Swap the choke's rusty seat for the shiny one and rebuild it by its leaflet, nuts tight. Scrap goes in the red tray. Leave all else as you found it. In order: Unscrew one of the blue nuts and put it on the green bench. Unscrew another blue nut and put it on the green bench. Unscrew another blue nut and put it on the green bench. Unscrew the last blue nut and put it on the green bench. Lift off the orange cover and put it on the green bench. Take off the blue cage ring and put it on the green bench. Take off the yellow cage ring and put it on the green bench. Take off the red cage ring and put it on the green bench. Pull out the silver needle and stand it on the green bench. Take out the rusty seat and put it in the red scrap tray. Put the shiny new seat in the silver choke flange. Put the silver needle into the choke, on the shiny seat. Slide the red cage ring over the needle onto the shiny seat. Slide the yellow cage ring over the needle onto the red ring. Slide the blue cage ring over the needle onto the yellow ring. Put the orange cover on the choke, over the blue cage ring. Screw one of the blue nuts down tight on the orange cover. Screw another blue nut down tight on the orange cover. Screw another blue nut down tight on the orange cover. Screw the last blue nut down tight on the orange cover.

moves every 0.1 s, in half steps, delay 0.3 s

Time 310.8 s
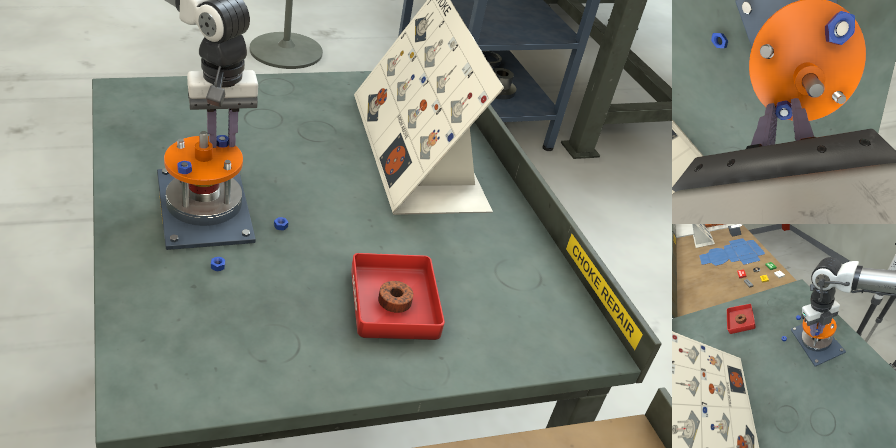C540 R462703541500600500401500484021e386637591

R500500500500610500500
R501500499500610500500
R501500499500610500500
R501500499499610499500e504524502
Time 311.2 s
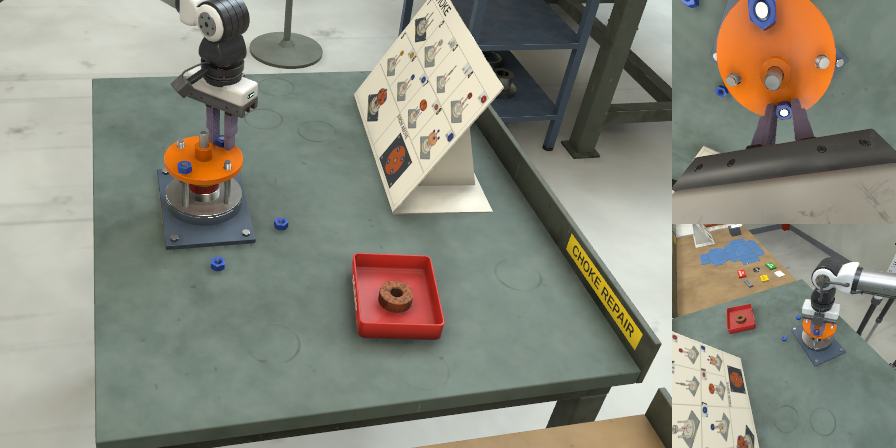C540 R461703541500600500425500566021e386641591

R501500499499610499500
R501500499499610499500
R503500497499612499500
R503500497500612500500
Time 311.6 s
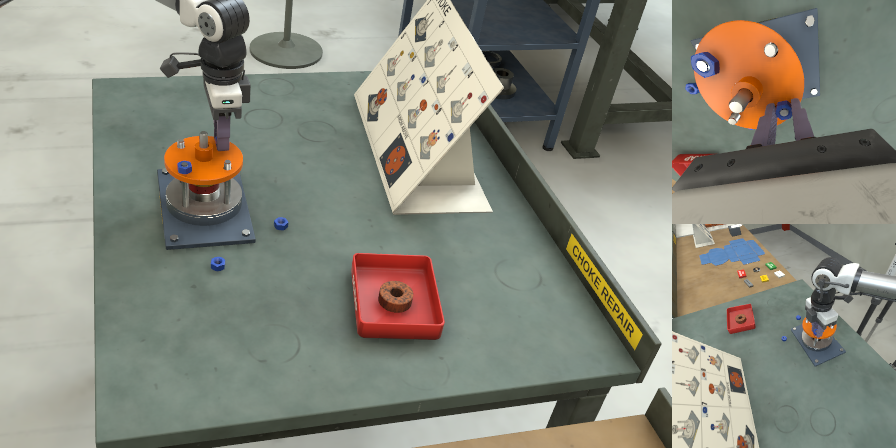C540 R461703541500600500485500599021e386644592

R503500497500610500500
R502502496497610500500
R502502496497612500500
R502502496500612500500
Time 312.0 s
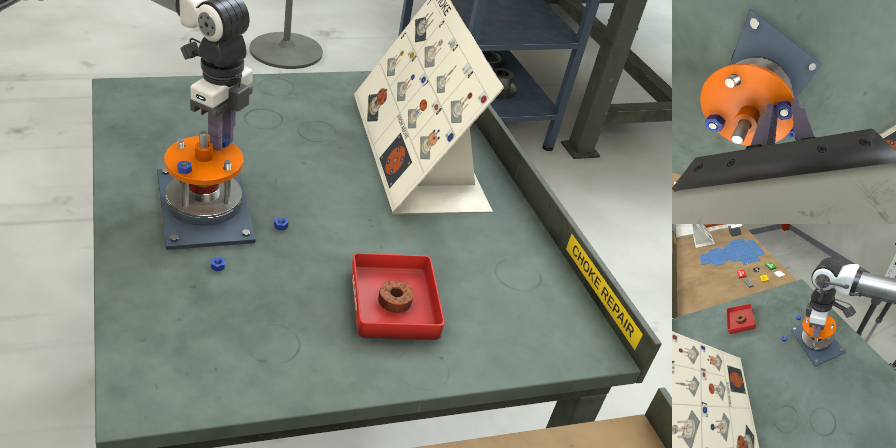C540 R461703541500600501568500573021e387647592

R502502496500610500500e503518500
R502502496499608501500
R500502494499602501500
R499502496500594500500
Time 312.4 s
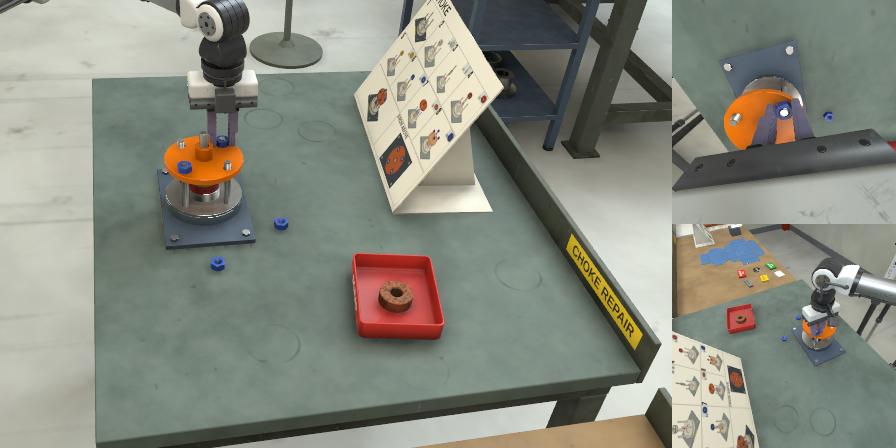C540 R461703541500600501600500502021e387649592

R499502496500580500500
R499502496499568501500
R499502496499554501500
R499502496500542500500
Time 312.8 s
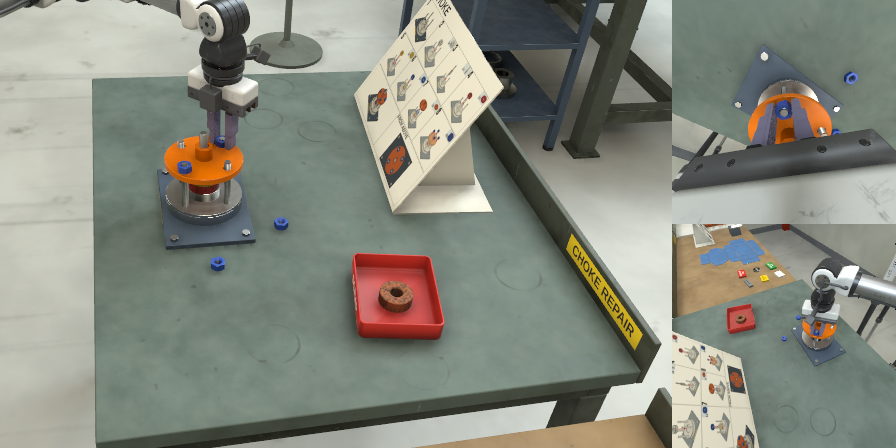C540 R462703541500600501583500444021e387651592

R499502496500532500500
R500502497499526501500
hold
R500502497499506499500
